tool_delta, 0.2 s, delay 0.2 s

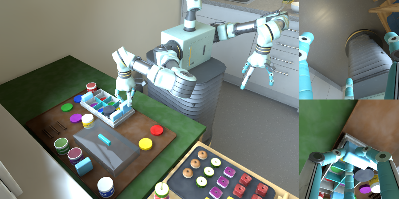R -123 685 824, 0 100 -3, -64 -2 -77, 23, tips 0 -16 146, 19 11 146, -17 10 146. L 480 601 869, 0 100 0, -77 0 -64, 142, tips 0 82 147, 71 -41 147, -71 -41 147. Base. Camera 1547, -1 63 77, 100 2 0

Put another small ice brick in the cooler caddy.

R499499523500500500485t501506497i485494493m513495494 L500500500 B500500500
